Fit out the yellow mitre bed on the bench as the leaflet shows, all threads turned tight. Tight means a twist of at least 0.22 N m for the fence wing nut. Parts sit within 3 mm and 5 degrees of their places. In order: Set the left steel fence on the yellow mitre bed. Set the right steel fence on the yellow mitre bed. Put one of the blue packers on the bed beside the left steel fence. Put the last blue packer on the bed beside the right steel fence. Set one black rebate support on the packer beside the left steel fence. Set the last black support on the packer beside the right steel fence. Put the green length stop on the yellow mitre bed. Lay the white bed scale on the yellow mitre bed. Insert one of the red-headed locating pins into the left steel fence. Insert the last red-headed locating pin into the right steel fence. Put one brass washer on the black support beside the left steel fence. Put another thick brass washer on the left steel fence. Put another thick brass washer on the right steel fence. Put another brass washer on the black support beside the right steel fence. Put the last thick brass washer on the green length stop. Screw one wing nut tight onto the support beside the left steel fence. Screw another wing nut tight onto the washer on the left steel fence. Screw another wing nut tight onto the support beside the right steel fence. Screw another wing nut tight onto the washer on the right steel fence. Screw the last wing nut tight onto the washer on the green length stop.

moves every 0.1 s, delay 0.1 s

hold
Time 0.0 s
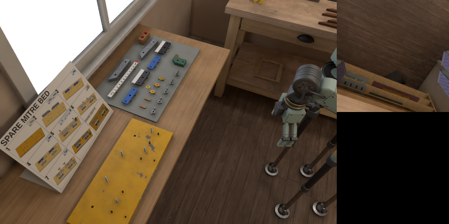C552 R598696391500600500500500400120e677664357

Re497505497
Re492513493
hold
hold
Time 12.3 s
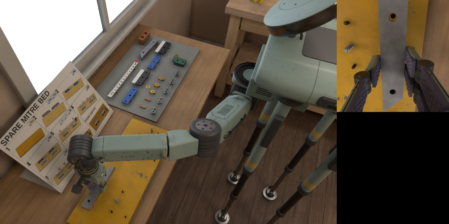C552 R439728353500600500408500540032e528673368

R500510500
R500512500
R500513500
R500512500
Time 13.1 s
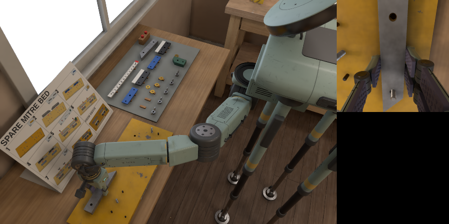C552 R439737353500600500408500540032e528677366

hold
R500500500500500499514
hold
R500500500500500500500
hold
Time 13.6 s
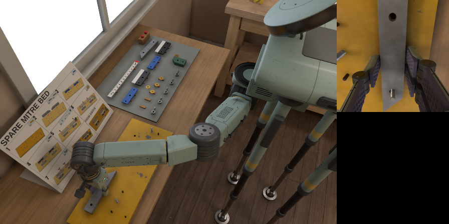C552 R439737353500600500408500540038e528677366

R500500500
hold
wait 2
R500490501
R501480505
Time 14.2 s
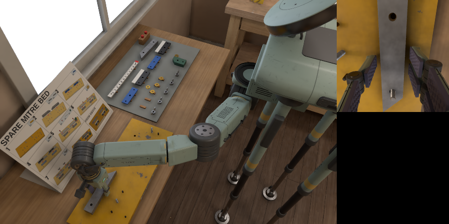C552 R439737353500600500408500540046e528677366

R504475519
R506477534
R507486545500501500500
R508494551
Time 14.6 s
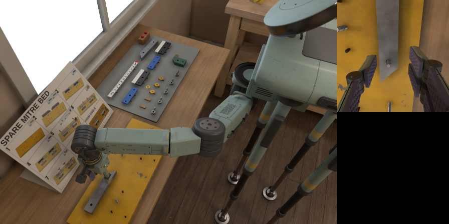C552 R440727364500600500408500540046e530671367

R509499553e504500497
R509500552e501504497
R509500553501501500500e499501500
R509500552e493505502
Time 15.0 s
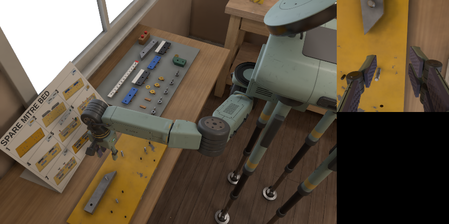C552 R444726387500600499409500541046e533669366

R509500553501501499500e490507504
R508500551
R509500554501501500500
R509500553500501500500
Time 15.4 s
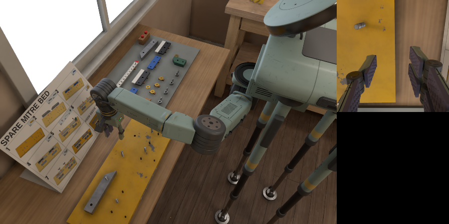C552 R449726410500600500409500542046e529670368

R509500551e482504512
R509500552501501499500e479511512
R508500553501502500500e479506515
R508500552e480499519
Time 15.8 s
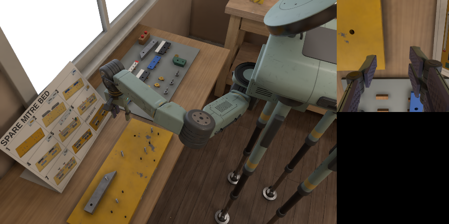C552 R453726433500600500410500544046e522670373

R509500553
R509500552500501500500
R509500552
R509500553501501500500
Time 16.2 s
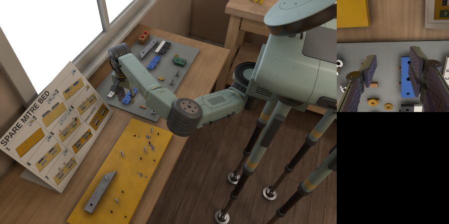C552 R457726456500600499411500545046e513669383

R509500553501501500500e479501531
R509500552e476513532
R509500553500501500500e476513535
R509500553
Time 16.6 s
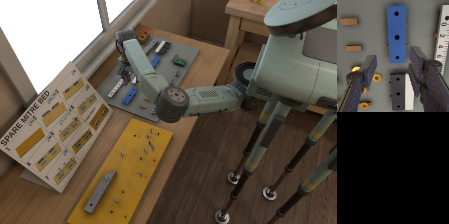C552 R461726480500600500411500546046e503670397

R509500552501501500500
R509500552501501500500
R509500552500501500500
R510500553
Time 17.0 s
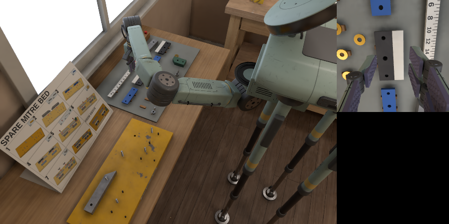C552 R465726502500600499412501547046e496671415

R509500553501501500500
R508500552
R509500552501501501500
R509500552
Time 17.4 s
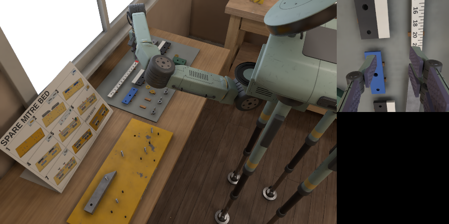C552 R469726526501600500413501548046e493671437

R509500553
R509501552500501500500
R508505547
R507509542
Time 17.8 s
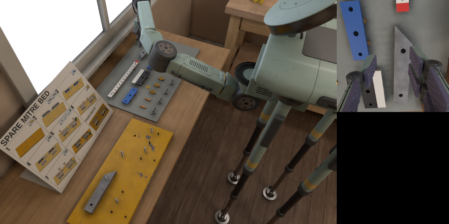C552 R473727549501600499413501550046e495672459

R504513528
R502515514
R500510504
hold
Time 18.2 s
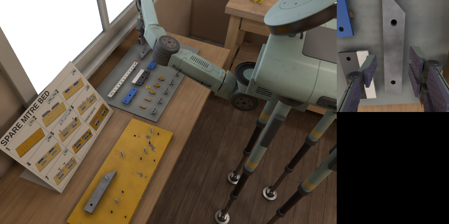C552 R475732559501600499413501550046e499677473

hold
hold
R500508500501501500500
R500517500
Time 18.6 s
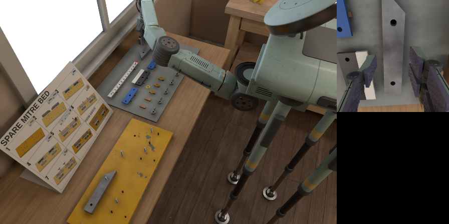C552 R475733559500600500413500550046e498677472

R499519500
R499515500
R500508500
hold
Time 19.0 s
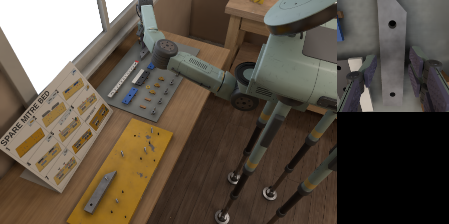C552 R475740559500600500414500550046e497680472

R500500500
hold
R500500500500500500460
R500500500500500500460
R500500500500500500460
R500500500500500500460
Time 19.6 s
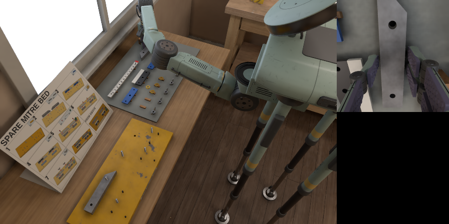C552 R475740559500600500414500550036e497680471

hold
hold
hold
hold
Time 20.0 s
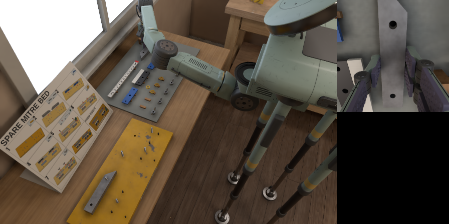C552 R475740559500600500414500550032e497680471

R500490500
R500478499
R500465494e502487496
R499459485
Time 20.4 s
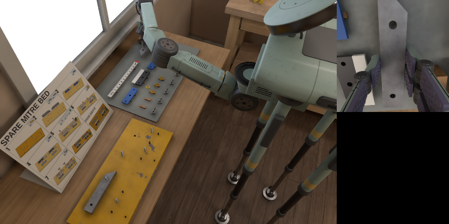C552 R475734559500600500414500550032e498678471

R497467469
R496481455500499500500
R495493448
R495498448499499499500
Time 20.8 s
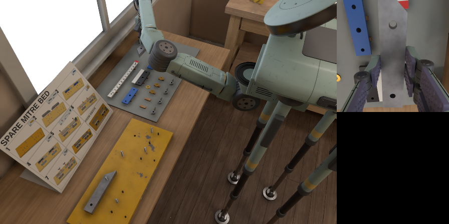C552 R473722543499600501413499550032e495671459

R496500447499499499500
R496499446
R495499446499499500500
R495500446499498500500
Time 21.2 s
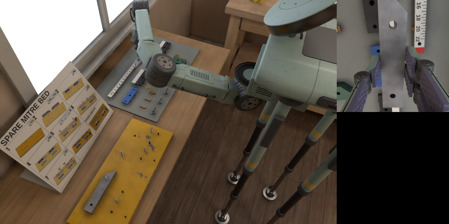C552 R471722520499600501413499549032e494669436

R496500446500498499500e507502451
R496500447
R495500446499499499500
R495499448
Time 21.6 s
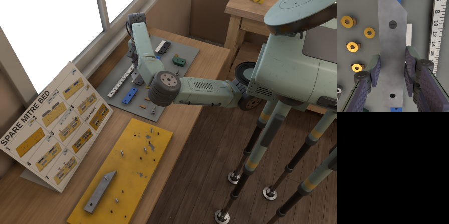C552 R469722497500600501412499547032e497668413

R495499448500498500500
R495500446500498500500
R496499447
R496499448499499499500e522507464
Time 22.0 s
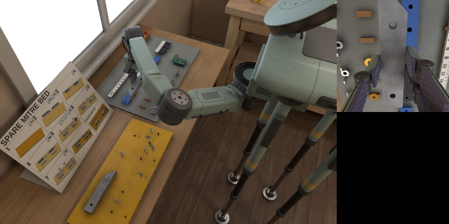C552 R467722473500600501411499545032e505669394

R495499448
R495500446499498500500
R496499448
R495499447500499500500
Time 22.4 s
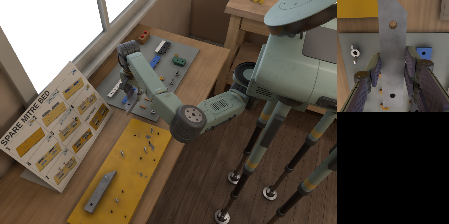C552 R465723450500600500410500543032e516672379

R495499446500499500500
R495499447
R495499447499499500500
R496500449499498499500e521508483
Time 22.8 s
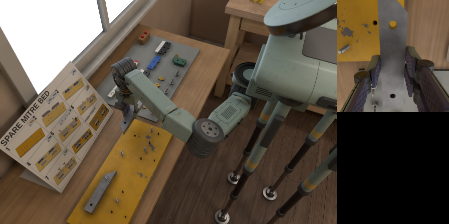C552 R462722426500600500409500542032e528674367

R496501451
R496503456500499500500
R497507468
R498509480
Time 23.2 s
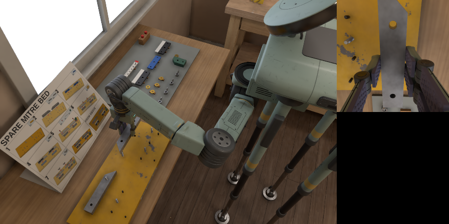C552 R461724406501600500408500540032e536677361

R499505493
hold
hold
R500499500
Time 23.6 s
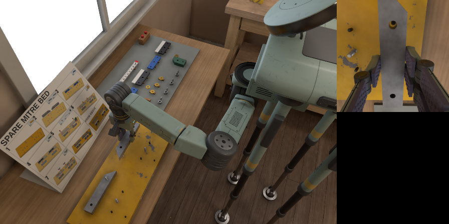C552 R460726403500600500408500540032e538679359

hold
R500501500
R500506501
R500509500
R500511500
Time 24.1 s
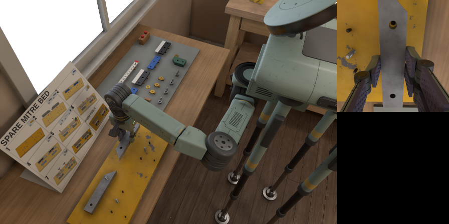C552 R460728403500600500408500540032e538680359

R501512500
R501513500
R500514500
R500514500
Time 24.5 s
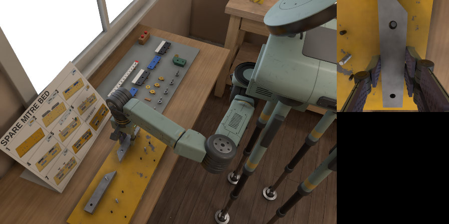C552 R460734403500600500408500540032e538682358

R500509500
R500503500
hold
hold
R500500500500501500514
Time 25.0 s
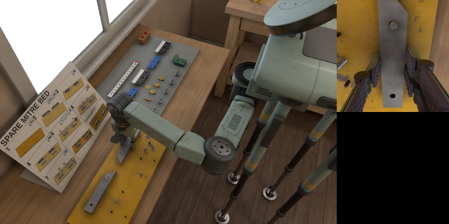C552 R460737403500600500408500540032e538684358

hold
hold
hold
hold
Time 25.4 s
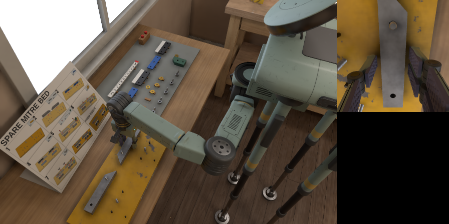C552 R460737403500600500409500541046e538684358

hold
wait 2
R500489501
R500478505
R499474520
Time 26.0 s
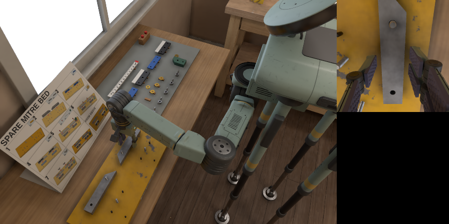C552 R460734403500600500409500541046e538684358

R497477537
R496485549
R497494554e470496521
R497499556e469498523
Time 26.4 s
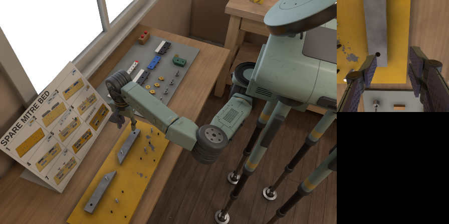C552 R459726420500600500409500541046e531677364

R496500555500501500500
R496500556
R496500557
R496500556501501501500
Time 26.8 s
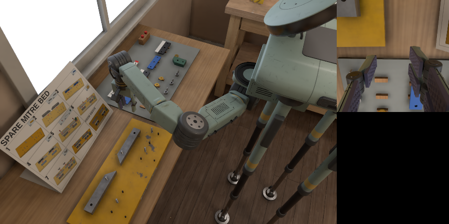C552 R458726445501600499409501541046e517675375

R496502553
R497508549
R497514540
R498519526
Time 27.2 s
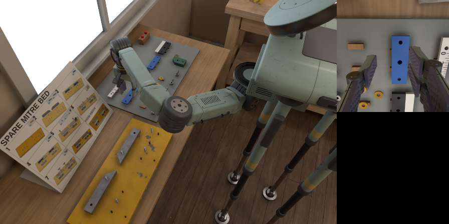C552 R456728467500600500409500542046e506674390

R499519512
R500511502
R500503500
hold
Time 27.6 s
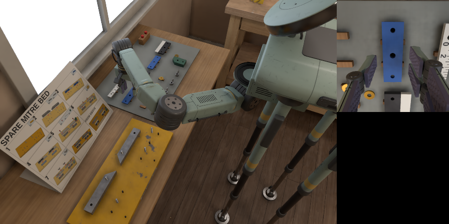C552 R456734472500600500409500542046e502677395

hold
R500507500
R501514500
R501515500
R500511499
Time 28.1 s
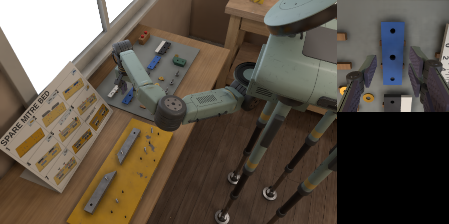C552 R456737472500600500409500542046e502678394

hold
R500501500
hold
hold
R500500500500500500460
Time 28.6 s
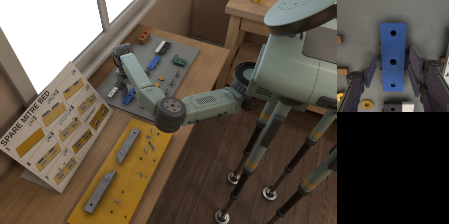C552 R456740472500600500409500542046e502680394

R500500500500500500460
R500500500500500500460
R500500500500500500460
R500500500500500500465
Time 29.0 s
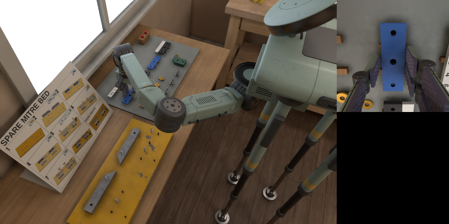C552 R456740472500600500409500542032e502680394

hold
hold
hold
hold
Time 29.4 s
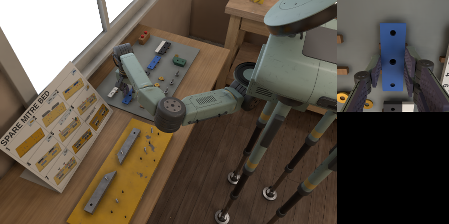C552 R456740472500600500409500542031e502680394

hold
R500490500
R500478498e502493500
R500471485e507492492
R500471471e514489483
